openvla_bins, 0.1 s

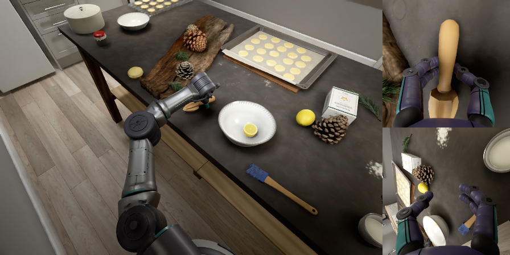R 409 123 393, 37 1 93, -15 99 5, 34, tips 0 -23 96, 8 22 97, -8 22 97. L 47 -100 760, 7 16 98, 48 86 -17, 13, tips 0 12 96, 8 -13 96, -8 -11 97. Camera 557, 0 -61 -79

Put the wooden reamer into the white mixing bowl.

128 128 128 128 128 128 103 128 128 128 128 128 128 128 128 128 128 128 128 128 128 128 1 128 128 128 128 128 128 128 128 128
